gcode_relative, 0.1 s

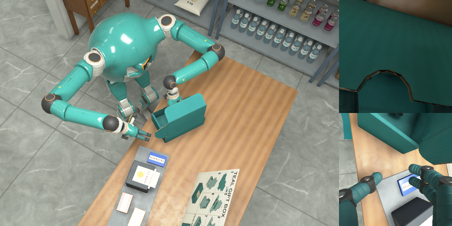R 532 -219 125, 22 53 -82, 84 32 44, 42, tips 0 -30 145, 12 29 147, -12 29 147. L 518 16 23, 48 -4 -88, -8 99 -9, 42, tips 0 30 145, 12 -29 147, -12 -29 147. Base. Camera 1065 -498 1572, -35 28 -89, 57 82 4

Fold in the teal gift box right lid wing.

T1 G91 G1 X12.7 Y-2.6 Z1.1 A5.8 B2.9 C-4.8 S42.4
T2 G91 G1 X0.0 Y0.0 Z0.0 A0.0 B0.0 C0.0 S48.2
